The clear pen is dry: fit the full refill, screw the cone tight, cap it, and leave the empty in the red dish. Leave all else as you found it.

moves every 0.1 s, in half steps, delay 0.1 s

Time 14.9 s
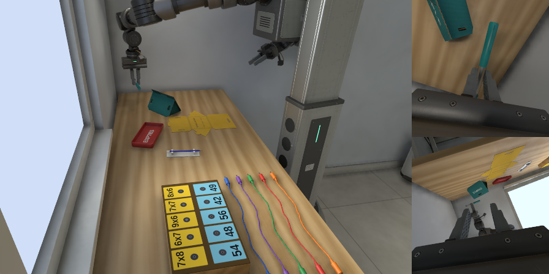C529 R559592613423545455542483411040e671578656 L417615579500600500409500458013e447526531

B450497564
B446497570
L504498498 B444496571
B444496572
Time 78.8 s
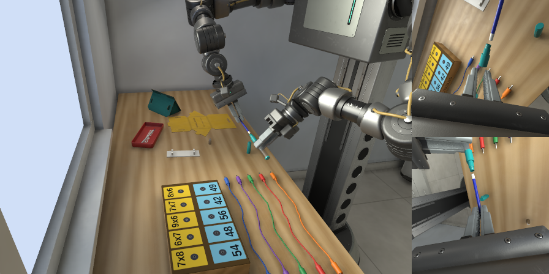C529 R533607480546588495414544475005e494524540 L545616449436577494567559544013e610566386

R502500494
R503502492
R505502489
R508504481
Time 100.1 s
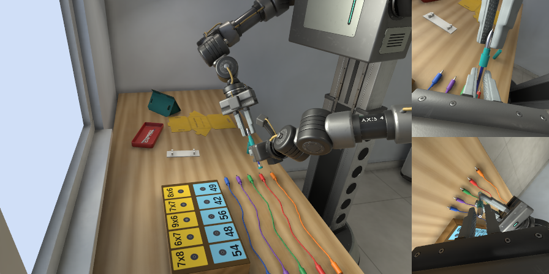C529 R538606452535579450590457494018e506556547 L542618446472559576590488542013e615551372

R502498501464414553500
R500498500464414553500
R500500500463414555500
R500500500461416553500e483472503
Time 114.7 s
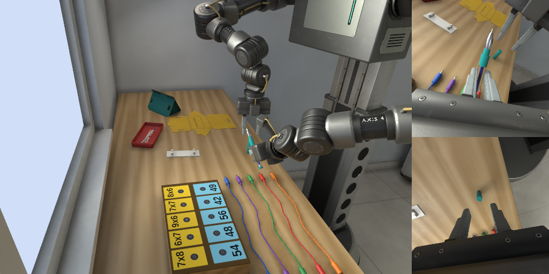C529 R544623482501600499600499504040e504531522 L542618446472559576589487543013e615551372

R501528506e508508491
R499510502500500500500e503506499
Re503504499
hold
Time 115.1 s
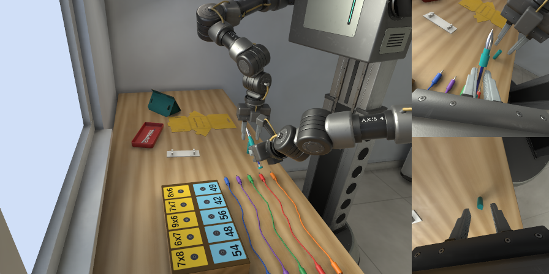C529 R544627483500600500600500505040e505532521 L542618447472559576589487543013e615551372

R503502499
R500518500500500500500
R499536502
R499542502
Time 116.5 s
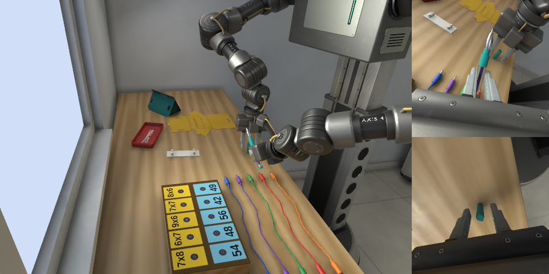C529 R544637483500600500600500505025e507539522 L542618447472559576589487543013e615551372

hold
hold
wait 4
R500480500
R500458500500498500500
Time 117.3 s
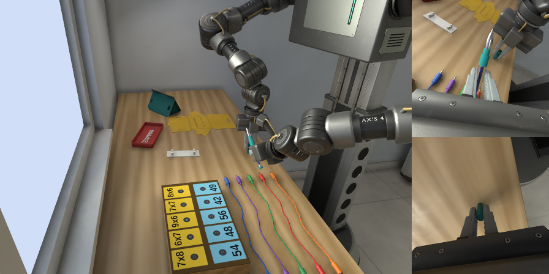C529 R544636483500600500600500505013e507539522 L542618447472559576589487543013e615551372

R498452499498490499500
R498456496497480498500
R495464494493472496500
R493474493491466496500e483472515
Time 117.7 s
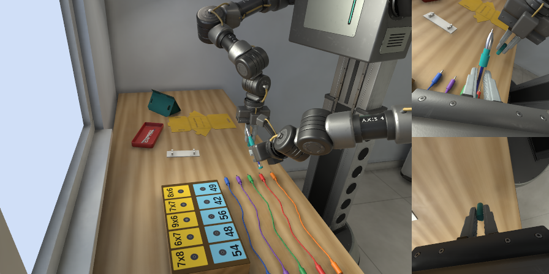C529 R544627482502600498599499515013e503532523 L542618446472559576589487543013e615551372

R494480491491464496500
R492480490491464496500
R494480491491464496500
R494478491489464498500
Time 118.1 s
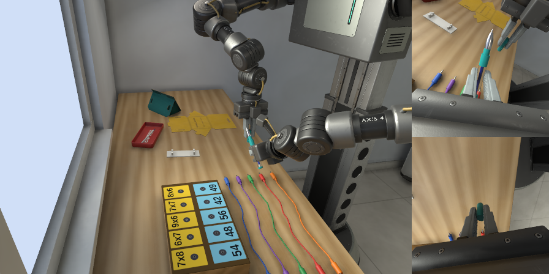C529 R542622480506599492591498541013e500527527 L542618447472559576589487543013e615551372

R492478490488464499500
R494480491487464498500
R494480491488464499500
R492480490488466499500
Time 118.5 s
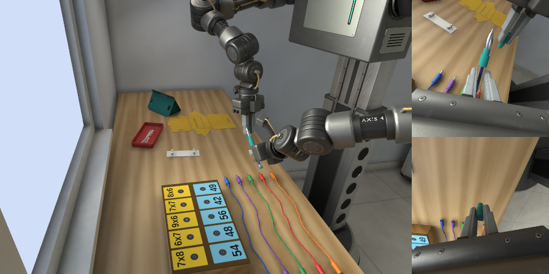C529 R541617478511598485574502567013e497524531 L542618447472559576589487543013e615551372

R492480490487466501500e489480517
R492482490487464501500
R495480489487464501500
R493480488484464502500
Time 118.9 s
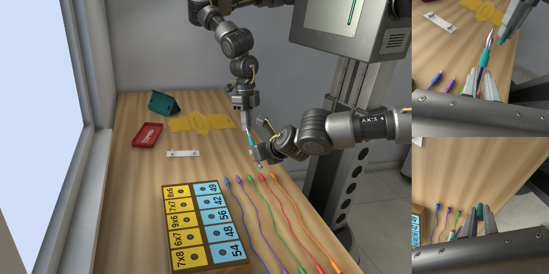C529 R539613476514597480557509582013e495520535 L542618447472559576589487543013e615551372

R492480490486466503500
R492480490486466503500
R493480488485466504500
R495482487485466504500
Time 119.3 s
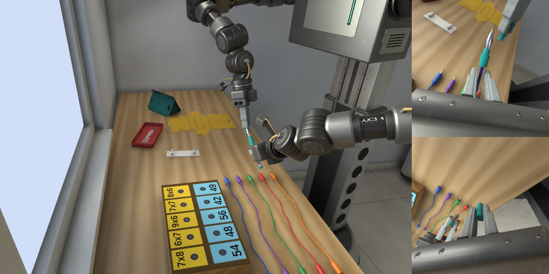C529 R538608473519594473531521593013e493518539 L542618447472559576589487543013e615551372

R493482488485466504500
R493480488484466506500e493486517
R493480488482466505500e494484515
R493482488484466506500
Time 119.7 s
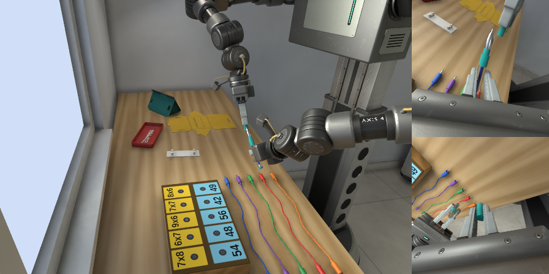C529 R537605471522592468509531595013e492515542 L542618447472559576589487543013e615551372

R492482487483468508500
R495480487483468508500
R495480487483468508500
R492482487483468508500
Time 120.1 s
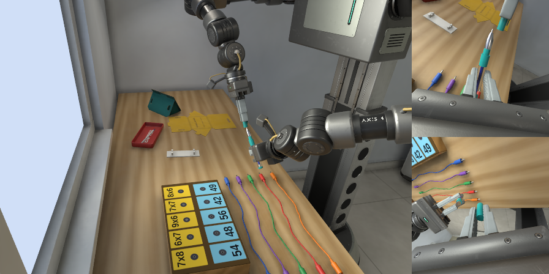C529 R535601468526589462484543589013e491513545 L542618447472559576589487543013e615551372

R493482486480468508500
R495482487480468508500
R495482487480470511500
R493482486480470511500
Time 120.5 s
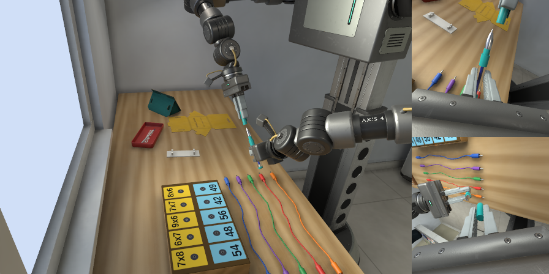C529 R534597465531585457461553575013e491512548 L542618447472559576589487543013e615551372

R493482486480470511500
R493484486480472511500e499490502
R500494483483476508500
R505508479488482507500
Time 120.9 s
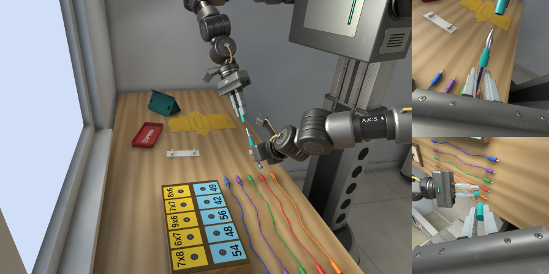C529 R532594461534581452442558557013e490511548 L542618447472559576589487543013e615551372

R510518478492490504500
R512524482
R508516491
hold
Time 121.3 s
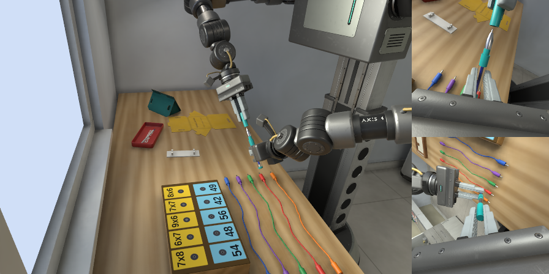C529 R534598457535579450437559550013e491515545 L542618446472559576589487543013e615551372

hold
hold
R500500500
R501502498
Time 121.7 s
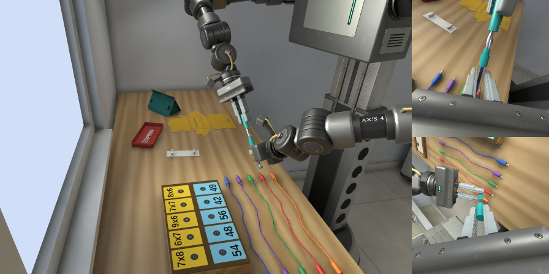C529 R534598457535579450437559550013e491515545 L542618447472559576589487543013e615551372

R502506497
R502508497
R502510497
R502508497508518488500
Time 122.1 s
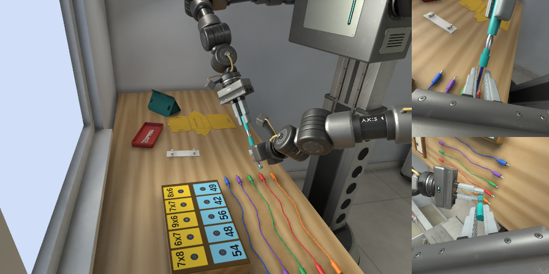C529 R535599457535579450437559550013e492516544 L542618447472559576589487543013e615551372

R502504497522550467500
R502502497531572454500
R501504498537580450500
R501502498537582450500e504524505
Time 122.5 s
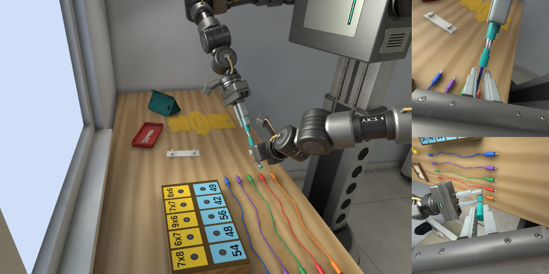C529 R535600456535579450487557581013e492521545 L542618447472559576589487543013e615551372

R501502498535582449500
R501502498535582449500
R501502498537582450500e505522503
R501502498529564461500
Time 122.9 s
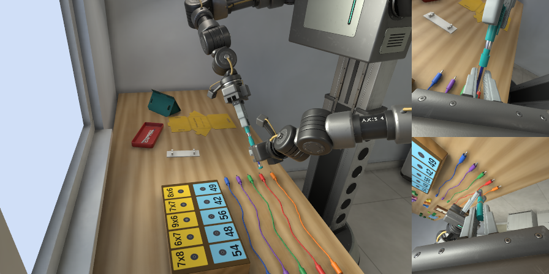C529 R535601456535579450555526579013e493527547 L542618447472559576589487543013e615551372

R501502498512530482500
R501500498503508495500
R500498500
R500498500500500500500
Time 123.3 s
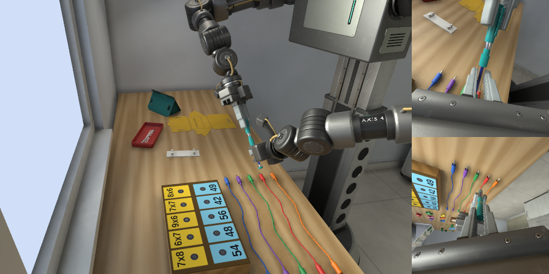C529 R535601455534580450567516572013e494528547 L542618447472559576589487543013e615551373

hold
R500502500501502498500
R502506497503506495500
R506510495506512492500
R508514491508518488500
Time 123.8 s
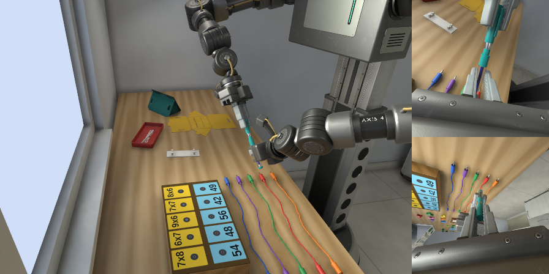C529 R536601455535580451570513570013e494529546 L542618446472559576589487543013e615551372

R509520487507518490500
R510524485503512495500
R510524485501506498500
R512524486
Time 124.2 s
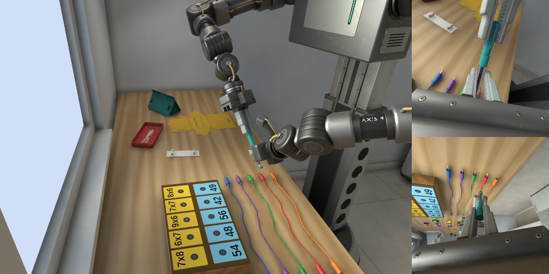C529 R537605452534580450577506563013e496533544 L542618446472559575589487543013e615551372

R513526485
R513528485
R510522490
R504508498
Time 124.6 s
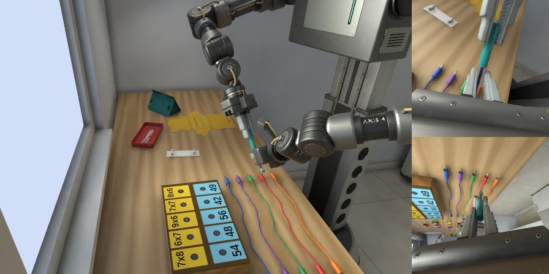C529 R539608451535579450577505563013e497535542 L543621444473562574589486544014e615551372

R499496504
R496488509
R493486510e492484509
R493486510
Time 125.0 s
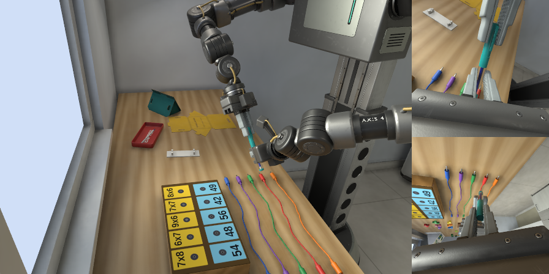C529 R537605452534580450578506563013e496532544 L542618446472560575589487543013e615551372

R496490507
hold
L502504497500500500500
hold
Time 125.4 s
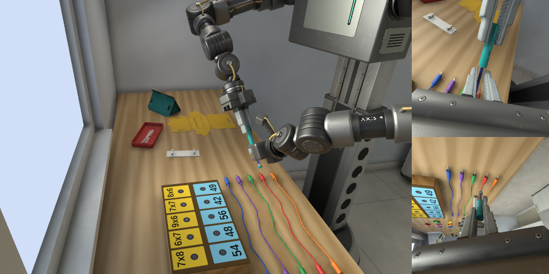C529 R537604453534580450578506563013e495531544 L541617447472559576590488542013e615551373

hold
R499498502
R500500500
R501502498
R501502498498500499527
R501502498
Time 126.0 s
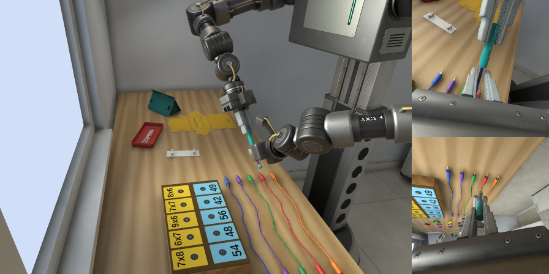C529 R537605453534580450578506563013e495532544 L542618447472559576590488543013e615551372

hold
hold
hold
hold
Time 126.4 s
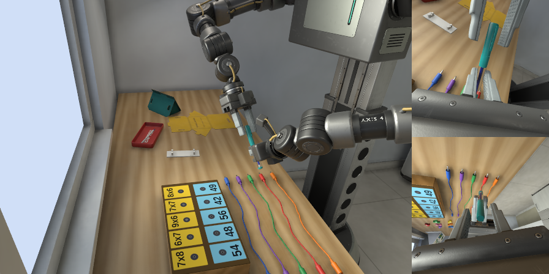C529 R537605453534579450578506563040e495532544 L542618447472559576590488543013e615551372

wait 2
R496488507
R489476517
R475462526
R459454532 L501502503497500498500
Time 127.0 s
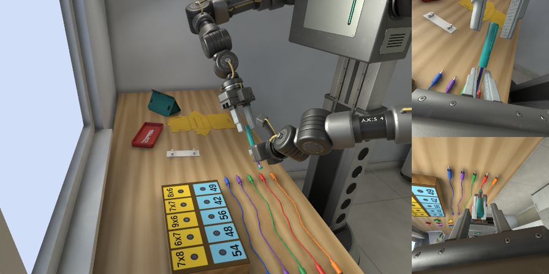C529 R535600456534579450578506563040e494529548 L542618447472559576590487543013e615551372

R440458532 L502506511490498493500
R425466529 L503510521485496490500
R420474525 L503514531477494484500
R428478521 L504518537472494481500
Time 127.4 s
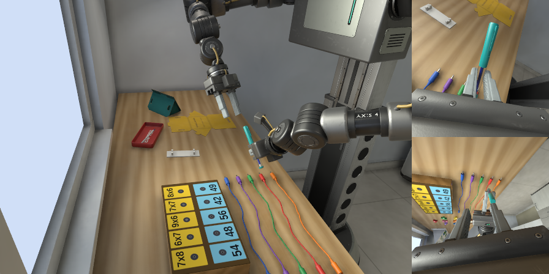C529 R520593462534579450578506563040e491522557 L542620451475569568587486546013e611551374

R448484516 L507518536469492481500
R467488509 L507520536469492481500
R485494504 L504520534468492483500
L504520534466492482500
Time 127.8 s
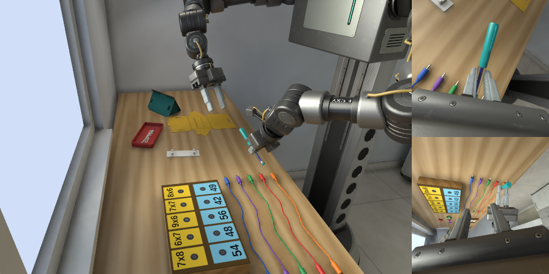C529 R512590464534579450578506563040e490519560 L544624458482585549582486555013e598551381

L502518533468490483500
L502518533468490483500
L503520531467490485500
L501518530467490485500e417486586
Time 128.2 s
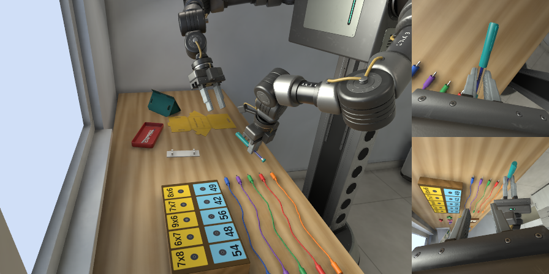C529 R512590464534579450578506563040e490519559 L544629465490596526576490564013e581550395

L501518530467490485500e419478595
L500520529467490487500e423472600
L500526522472492491500e442476586
L500534514481494492500e462486566
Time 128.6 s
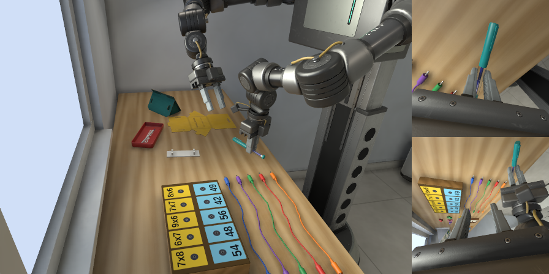C529 R512590464534579450578506563040e490519559 L544634471499600504571499570013e565546415

L501540506491496496500e480492540
L502540501e491498520
Re499490497 L502526501e498502506
L500514500502500501527
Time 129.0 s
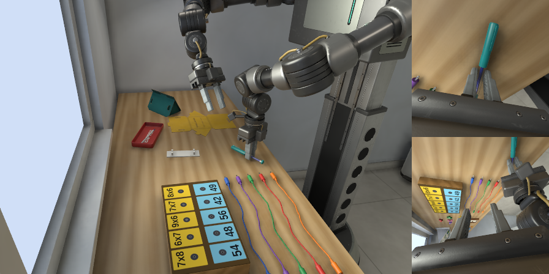C529 R512590464534579450578506563040e490518559 L544641472500600499570500572013e562545421

hold
hold
hold
hold
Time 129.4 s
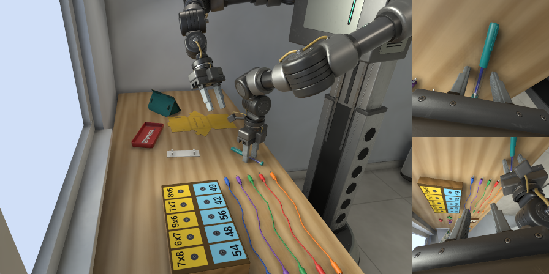C529 R512590464534579450578506563040e490518559 L544642472500600500570500572040e563545421

hold
L502492501
L502478501
L500456500
L498438499e480448491
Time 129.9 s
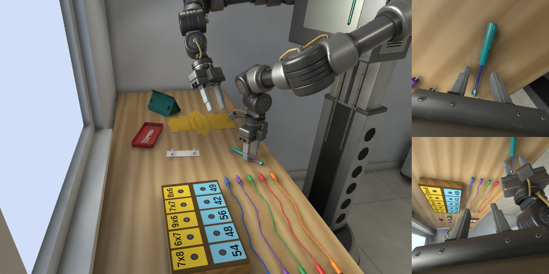C529 R512590464534579450578506563040e490518559 L544637472500600500570500571040e562543420

L497420501e466412496
L500412500e467404499
L502428501e479428498
L502448501e487450501
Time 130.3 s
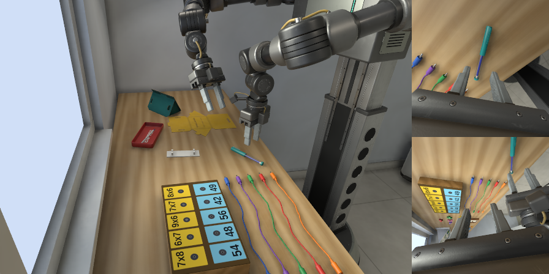C529 R512590464534579450578506563040e490518559 L544620472500600500570501571040e556525419

L500474500e493468500
Le496486502
hold
hold
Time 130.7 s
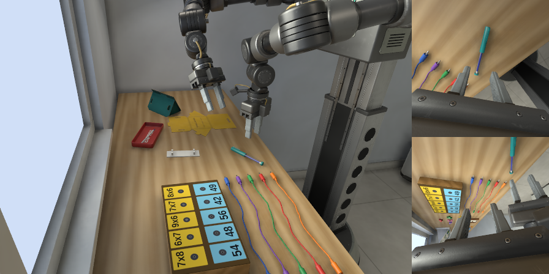C529 R512590464534579450578506563040e490518559 L544617472500600500570500572040e555521419

hold
hold
hold
hold
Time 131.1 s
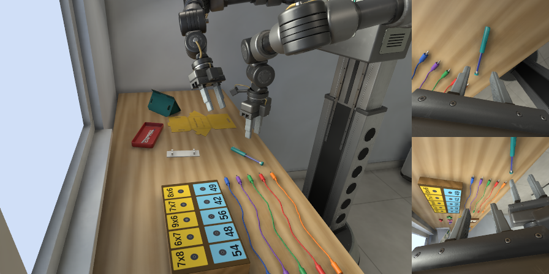C529 R512590464534579450578506563040e490518559 L544617472500600500570500572040e555521419

hold
hold
hold
hold
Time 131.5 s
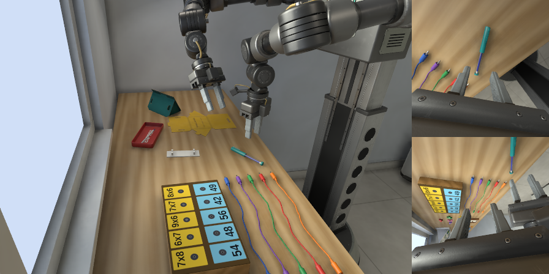C529 R512590464534579450578506563040e490518559 L544617472500600500570500572040e555521419

done
